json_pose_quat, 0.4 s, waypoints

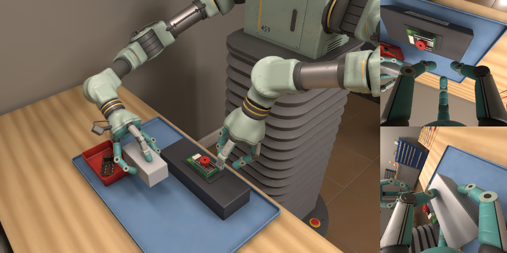R 602 10 134, -1 86 -52, 0 -52 -86, 51, tips 0 -21 146, 34 21 146, -34 21 146. L 468 167 160, 31 -20 -93, -63 69 -36, 33, tips 0 24 146, 21 -13 147, -21 -12 147. Base. Camera 882 572 725, -47 -62 -62, -77 63 -4
{"right": {"position": [0.602, 0.010, 0.134], "rotation": [0.491, -0.871, -0.002, 0.002], "gripper": 0.051, "thumb": [0.000, -0.021, 0.146], "index": [0.034, 0.021, 0.146], "middle": [-0.034, 0.021, 0.146]}, "left": {"position": [0.468, 0.167, 0.160], "rotation": [0.106, -0.365, 0.912, -0.153], "gripper": 0.033, "thumb": [0.000, 0.024, 0.146], "index": [0.021, -0.013, 0.147], "middle": [-0.021, -0.012, 0.147]}, "base": [0.000, 0.000, 0.000]}

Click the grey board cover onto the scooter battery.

{"right": {"position": [0.533, 0.047, 0.155], "rotation": [0.499, -0.867, -0.002, 0.002], "gripper": 0.037, "thumb": [0.000, -0.016, 0.144], "index": [0.014, 0.014, 0.140], "middle": [-0.015, 0.015, 0.141]}, "left": {"position": [0.467, 0.241, 0.174], "rotation": [0.205, -0.365, 0.860, -0.292], "gripper": 0.034, "thumb": [0.000, 0.025, 0.146], "middle": [-0.021, -0.013, 0.147]}}
